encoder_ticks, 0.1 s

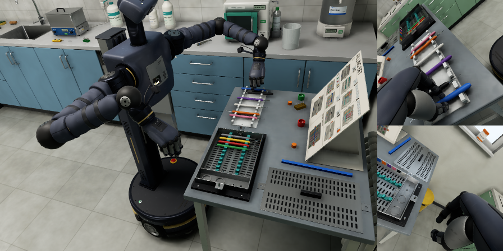R joints 102 88 -78 118 83 -79 30, 460 -400 1083, 0 0 -100, 100 1 0, 5, tips 15 32 124, 15 62 125, 6 43 74, -10 40 66, -22 39 59. L joints 75 75 -81 101 116 -66 -62, 461 321 905, 0 3 -100, -16 99 3, 0, tips 15 -37 125, 16 -57 126, 6 -43 70, -9 -40 62, -21 -39 56. Torso joints 653. Base. Camera 913 -904 1707, -47 63 -61, 85 51 -13
3209,3046,1158,3389,2993,1155,2394,5,15,32,124,15,62,125,6,43,74,-10,40,66,-22,39,59,2906,2898,1122,3197,3366,1293,1337,0,15,-37,125,16,-57,126,6,-43,70,-9,-40,62,-21,-39,56,653,0,0,2048

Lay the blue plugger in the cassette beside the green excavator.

3209,3046,1158,3389,2993,1154,2394,5,15,33,124,15,62,125,6,43,74,-10,40,66,-21,39,59,2907,2898,1123,3197,3366,1292,1338,0,16,-45,122,17,-48,124,6,-43,67,-9,-41,60,-20,-40,54,653,0,0,2048
